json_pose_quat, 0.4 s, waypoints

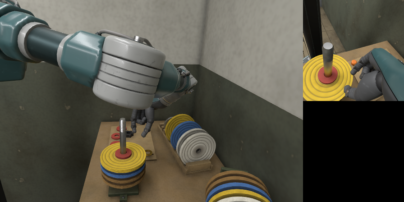R 400 -202 195, -32 -15 -93, -35 94 -3, 15, tips 15 26 124, 15 67 126, 6 44 74, -10 40 66, -22 39 59. Base. Camera 134 -718 527, 48 80 -36, 86 -50 4
{"arm": {"position": [0.400, -0.202, 0.195], "rotation": [0.175, 0.170, -0.969, 0.046], "gripper": 0.015, "thumb": [0.015, 0.026, 0.124], "index": [0.015, 0.067, 0.126], "middle": [0.006, 0.044, 0.074], "ring": [-0.010, 0.040, 0.066], "little": [-0.022, 0.039, 0.059]}, "base": [0.000, 0.000, 0.000]}

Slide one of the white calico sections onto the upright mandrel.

{"arm": {"position": [0.499, -0.230, 0.193], "rotation": [-0.034, -0.007, -0.999, 0.040], "gripper": 0.005, "thumb": [0.015, 0.033, 0.123], "index": [0.016, 0.057, 0.124], "middle": [0.006, 0.044, 0.073], "ring": [-0.010, 0.040, 0.065], "little": [-0.021, 0.039, 0.059]}}
